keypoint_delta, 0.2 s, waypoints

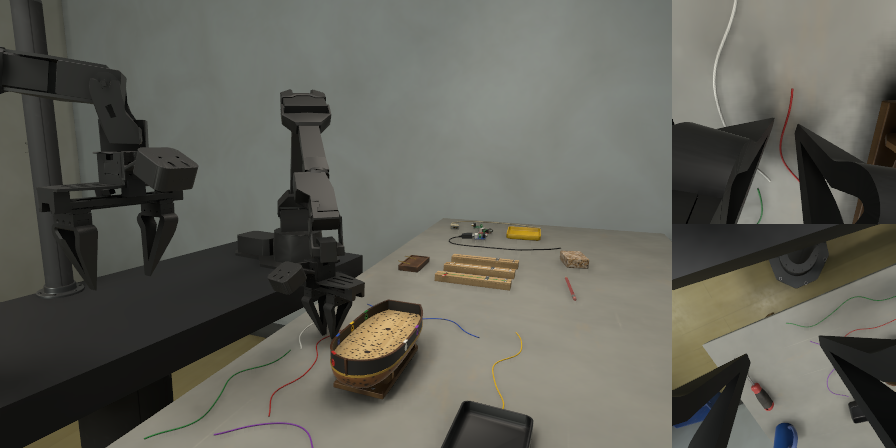R -243 152 514, -1 100 -2, 55 2 84, 66. L -17 343 786, 1 100 0, 73 -1 -69, 21. Camera 355, 0 19 98, 100 1 0

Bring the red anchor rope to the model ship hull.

R500500500500500500500500500 L496500502483501516514500487
